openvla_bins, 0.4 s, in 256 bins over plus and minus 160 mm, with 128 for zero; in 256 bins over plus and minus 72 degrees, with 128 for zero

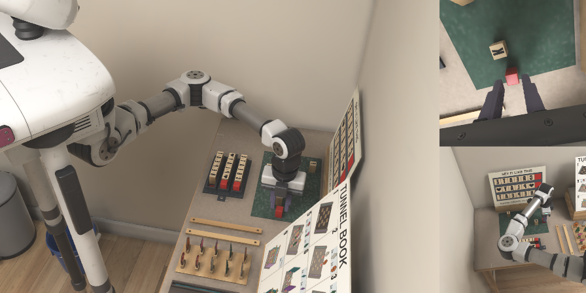R 168 163 1227, 0 76 65, 96 17 -20, 28. Base. Camera 966, 0 -76 -65

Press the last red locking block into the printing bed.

128 138 136 128 129 128 19 128 128 128
